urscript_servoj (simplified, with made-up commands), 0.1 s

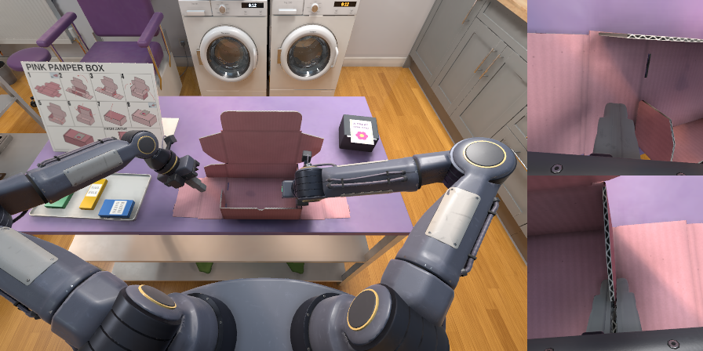R joints 32 65 59 124 -114 71 94, 447 -108 18, 44 0 -90, 0 -100 0, 2. L joints 58 59 68 104 -52 60 28, 446 191 52, -1 -50 -87, 0 -87 50, 0. Torso joints 489. Base. Head 0 55. Camera 42 0 692, 57 0 -82, 0 -100 0
right: servoj([0.5547, 1.1346, 1.0252, 2.1703, -1.9889, 1.2361, 1.6384])
right: rq_move(249)
left: servoj([1.0142, 1.0289, 1.1867, 1.8092, -0.9017, 1.0465, 0.4926])
left: rq_move(255)
set_torso([0.489])
set_base([0.000, 0.000, 0.0000])
set_head([-0.0014, 0.9600])

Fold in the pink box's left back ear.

right: servoj([0.5528, 1.1522, 1.0050, 2.1640, -2.0148, 1.2324, 1.6467])
right: rq_move(255)
left: servoj([0.9531, 1.0961, 1.1772, 1.6129, -0.9050, 1.1344, 0.3995])
set_base([0.000, 0.000, 0.0003])
set_head([0.0012, 0.9579])
